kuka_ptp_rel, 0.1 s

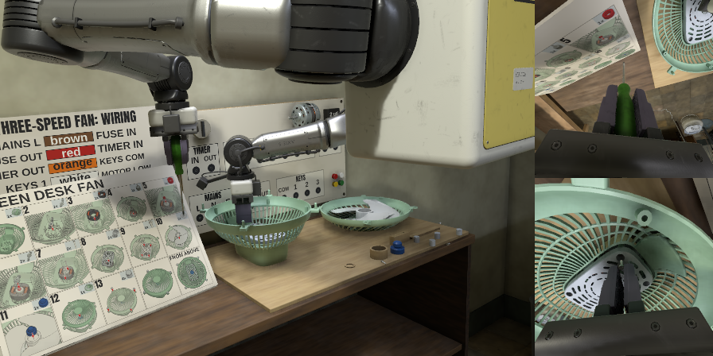R joints 65 10 -81 63 -115 83 -3, 598 -33 106, 0 0 -100, 83 -56 1, 6. L joints 100 35 -107 98 96 -78 27, 543 162 294, 0 0 -100, -56 -83 0, 19. Torso joints 430. Base. Camera -314 591 431, 77 -60 -20, -62 -78 -6

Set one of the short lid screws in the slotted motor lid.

R: PTP_REL {A1 -0.11, A2 -0.13, A3 -0.02, A4 -0.23, A5 -0.09, A6 -0.14, A7 0.18}
R: GRIP(6.7)
L: GRIP(11.8)
